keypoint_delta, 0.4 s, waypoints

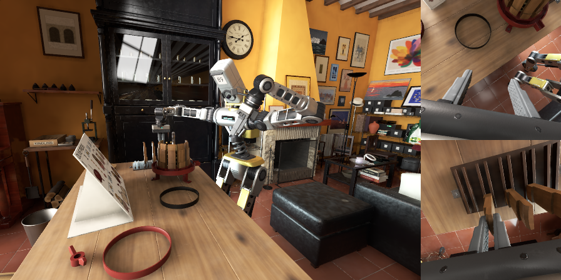R -325 283 1286, 0 100 0, -93 0 -37, 10. L 107 119 790, -43 88 20, 41 0 91, 62. Base. Camera 425, 0 20 98, 100 -2 0

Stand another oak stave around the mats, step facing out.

R502479498490500497509500503 L500500500
